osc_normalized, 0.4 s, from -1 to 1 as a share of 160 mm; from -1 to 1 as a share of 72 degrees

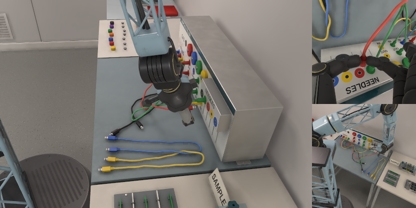R 510 -504 1005, 53 18 -83, 28 88 38, 8, tips 0 -18 159, 30 94 177, 0 14 161, -30 94 177. Camera 34 -1026 1566, 44 65 -62, 84 -55 3

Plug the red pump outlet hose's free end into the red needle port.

[0.003, -0.009, -0.008, 0.000, 0.000, 0.000, 1.00, 0.000, -0.046, 0.041, 0.000, -0.033, 0.008, 0.000, 0.063, 0.072, 0.000, -0.034, 0.011]
